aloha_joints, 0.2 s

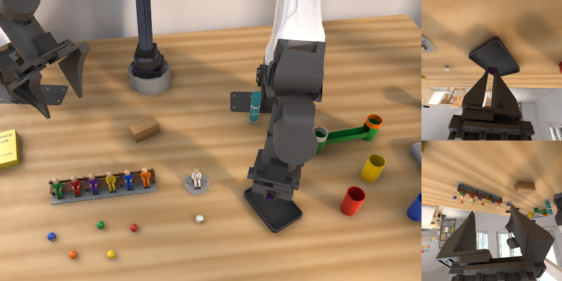R joints 50 -39 136 43 89 -9, 208 -127 121, 39 50 -77, -85 53 -8, 75. L joints 4 -6 131 33 85 -9, 340 276 36, 38 -10 -92, 23 97 -1, 13. Camera 721 179 625, -65 -2 -76, -4 100 1
[0.062, -0.110, 2.280, 0.578, 1.491, -0.154, 0.17, 0.878, -0.673, 2.380, 0.749, 1.550, -0.159, 1.00]

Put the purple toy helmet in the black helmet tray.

[0.058, -0.086, 2.297, 0.538, 1.489, -0.157, 0.14, 0.878, -0.673, 2.380, 0.749, 1.550, -0.159, 1.00]
